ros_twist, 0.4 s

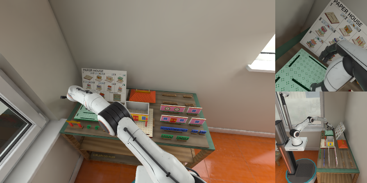R 616 630 847, 0 0 -100, 100 8 0, 88, tips 21 12 177, 34 121 178, 9 121 178, -14 57 93, -30 56 85. Base. Camera 23 168 1615, 71 8 -70, 11 -99 0

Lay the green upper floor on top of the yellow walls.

twist: {linear: {x: 0.005, y: -0.001, z: -0.066}, angular: {x: 0.00, y: -0.01, z: 0.00}}
gripper: {position: 0.088}
thumb: {thumb_x: 0.000, thumb_y: 0.000, thumb_z: 0.000}
index: {index_x: 0.000, index_y: 0.000, index_z: 0.000}
middle: {middle_x: 0.000, middle_y: 0.000, middle_z: 0.000}
ring: {ring_x: 0.000, ring_y: 0.000, ring_z: 0.000}
little: {little_x: 0.000, little_y: 0.000, little_z: 0.000}
cmd_vel: {linear: {x: 0.000, y: 0.000}, angular: {z: 0.000}}
